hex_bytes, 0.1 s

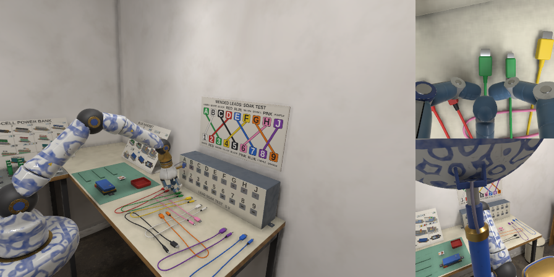R -151 540 1013, 18 98 11, 9 9 -99, 16, tips 0 -14 133, 12 7 132, 18 -10 95. Base. Camera 561, 1 24 97, 100 -6 0

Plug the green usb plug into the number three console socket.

7F380283E800800800E43800800800800800800800800800800800800
